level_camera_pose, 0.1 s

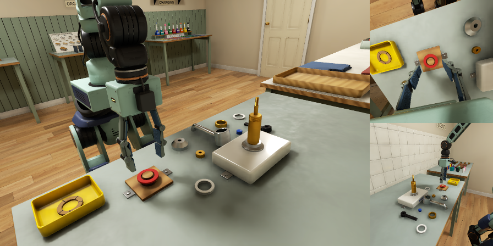R -111 288 425, 0 100 -1, 76 0 65, 68. Base. Camera 374, -3 44 90, 100 6 0
R472572356500600499576500565068 B500500500

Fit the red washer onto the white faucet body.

R472573356500600499576500565068
